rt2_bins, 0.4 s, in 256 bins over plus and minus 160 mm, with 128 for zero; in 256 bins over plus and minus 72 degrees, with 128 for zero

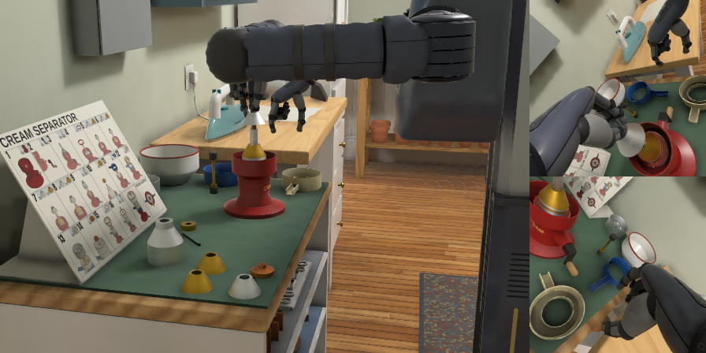R 425 -413 158, 0 -1 -100, 92 40 0, 37, tips 15 11 125, 15 83 126, 7 43 74, -10 40 66, -21 39 60. L 471 -174 243, 8 -10 -99, -61 78 -13, 0, tips 15 -40 124, 24 -55 125, 6 -55 125, -10 -43 56, -22 -42 51. Base. Camera 156 1319 517, 18 -95 -27, -98 -19 0

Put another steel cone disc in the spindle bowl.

0 128 128 128 128 128 128 157 128 128 128 128 128 128 128 128 128 128 128 128 128 128 128 128 128 125 128 127 128 255 128 128 128 128 128 128 128 128 128 128 128 128 128 128 128 128 128 128
